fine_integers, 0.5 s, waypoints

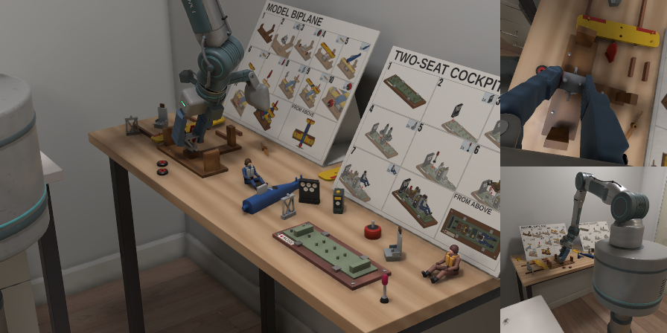R 578 -58 55, 14 51 -85, 96 -27 0, 36. Base. Camera -647 -1339 726, 68 62 -39, 66 -75 -4
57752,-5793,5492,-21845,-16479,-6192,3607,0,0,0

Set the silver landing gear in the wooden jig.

57841,-5773,4687,-21847,-16467,-6192,3225,-1,-2,0
